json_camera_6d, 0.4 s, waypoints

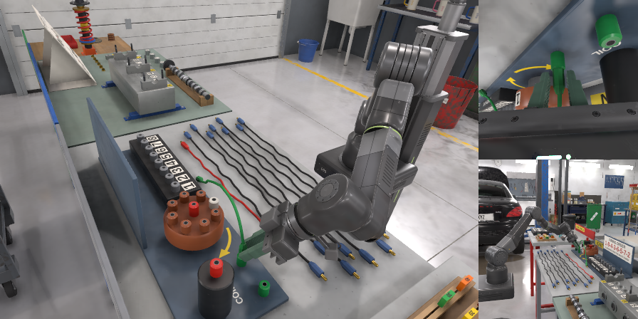R 18 185 666, -68 51 53, -22 55 -81, 23. Base. Camera 590, 6 -82 -57
{"arm": {"position": [0.018, 0.185, 0.666], "rotation": [0.698, 0.665, 0.264, -0.216, 0.548, -0.808], "gripper": 0.023}, "base": [0.000, 0.000, 0.000]}

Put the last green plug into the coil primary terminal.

{"arm": {"position": [0.043, 0.158, 0.649], "rotation": [0.735, 0.611, 0.293, -0.144, 0.563, -0.813], "gripper": 0.023}, "base": [0.000, 0.000, 0.000]}
